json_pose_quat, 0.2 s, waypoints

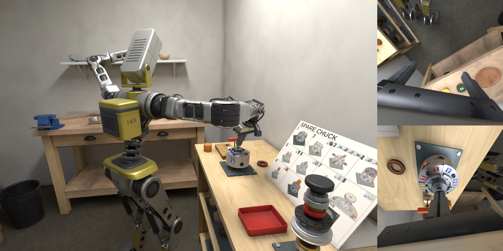R 309 -422 147, 16 38 -91, -92 39 0, 3. L 331 316 410, 0 0 -100, 0 100 0, 110. Base. Camera -552 -799 509, 74 60 -28, 62 -78 -3
{"right": {"position": [0.309, -0.422, 0.147], "rotation": [0.177, -0.541, 0.814, 0.116], "gripper": 0.003}, "left": {"position": [0.331, 0.316, 0.410], "rotation": [0.000, -0.001, 1.000, 0.000], "gripper": 0.110}, "base": [0.000, 0.000, 0.000]}

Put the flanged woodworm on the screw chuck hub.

{"right": {"position": [0.309, -0.422, 0.146], "rotation": [0.173, -0.544, 0.813, 0.120], "gripper": 0.000}}
